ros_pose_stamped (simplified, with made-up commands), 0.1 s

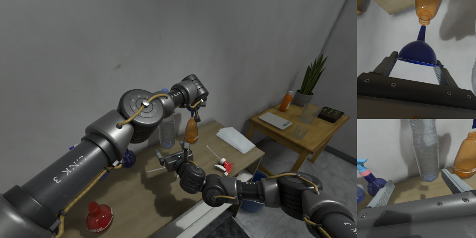R 629 95 129, 84 50 -19, 51 -86 0, 110. L 843 0 249, 82 1 -57, -1 100 0, 83. Camera 129 8 630, 83 8 -56, 10 -100 0
right_pose: {position: {x: 0.6292, y: 0.0950, z: 0.1294}, orientation: {x: -0.746, y: -0.204, z: -0.612, w: 0.167}}
right_gripper: {position: 0.1095}
left_pose: {position: {x: 0.8426, y: -0.0002, z: 0.2493}, orientation: {x: -0.004, y: 0.887, z: 0.003, w: 0.462}}
left_gripper: {position: 0.0831}

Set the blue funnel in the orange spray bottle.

right_pose: {position: {x: 0.6291, y: 0.0952, z: 0.1294}, orientation: {x: -0.745, y: -0.203, z: -0.612, w: 0.167}}
left_pose: {position: {x: 0.8443, y: -0.0017, z: 0.2493}, orientation: {x: -0.004, y: 0.887, z: 0.003, w: 0.462}}
left_gripper: {position: 0.0810}
